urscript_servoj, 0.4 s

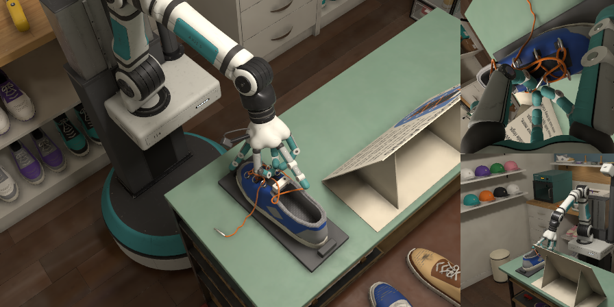R joints -9 2 105 -15 50 -86, 609 35 102, 42 -13 -90, -15 97 -21, 12, tips 0 -14 132, 111 -36 131, 8 12 133, -9 11 133, -113 -37 129. Torso joints 453. Base. Camera 1087 -420 1114, -48 33 -81, 66 75 -8
servoj([-0.1501, 0.0315, 1.8413, -0.2539, 0.8712, -1.4962])
rq_move(235)
set_thumb([0.000, -0.014, 0.132])
set_index([0.111, -0.036, 0.131])
set_middle([0.008, 0.012, 0.133])
set_ring([-0.009, 0.011, 0.133])
set_little([-0.113, -0.037, 0.129])
set_torso([0.453])
set_base([0.000, 0.000, 0.0000])

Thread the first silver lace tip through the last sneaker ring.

servoj([-0.1505, 0.0327, 1.8423, -0.2546, 0.8694, -1.4951])
rq_move(255)
set_thumb([0.000, -0.009, 0.132])
set_index([0.113, -0.037, 0.129])
set_middle([0.005, 0.008, 0.133])
set_ring([-0.006, 0.007, 0.133])
set_little([-0.112, -0.037, 0.129])
set_base([0.000, 0.000, -0.0003])
